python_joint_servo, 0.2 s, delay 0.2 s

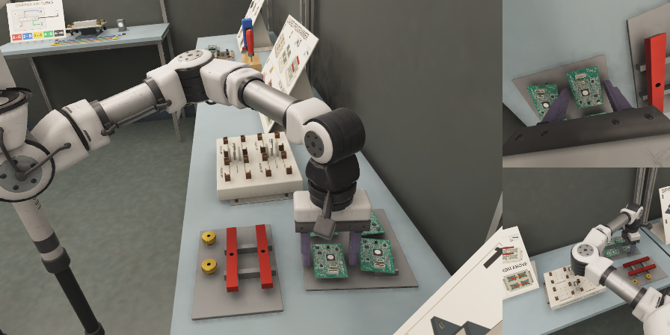R joints -38 99 91 100 81 87 36, 747 -106 26, 1 0 -100, -99 12 -1, 64. Torso joints 584. Base. Camera 625 -538 474, 1 86 -52, 99 -6 -8
arm.servo_j([-0.669, 1.733, 1.595, 1.741, 1.419, 1.515, 0.627])
arm.gripper.move(0.064)
torso.move(0.584)
base.move(0.000, 0.000, 0.000)

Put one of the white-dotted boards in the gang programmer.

arm.servo_j([-0.669, 1.727, 1.602, 1.744, 1.428, 1.506, 0.625])
arm.gripper.move(0.044)
